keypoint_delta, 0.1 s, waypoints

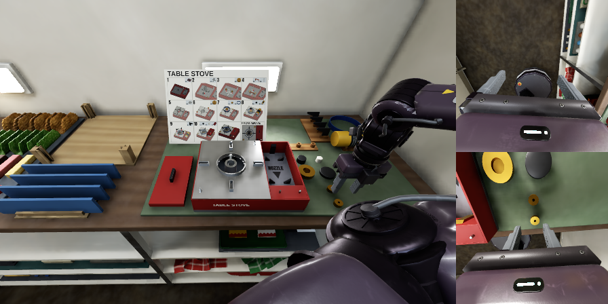R 342 447 322, -1 100 0, 100 1 0, 46. L -540 376 -101, 0 100 0, 16 0 99, 110. Base. Head -36 43. Camera 539, 0 68 73, 100 0 0

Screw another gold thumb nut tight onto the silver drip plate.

R508524497501500503501500503 L500500501 B501500500 E500502
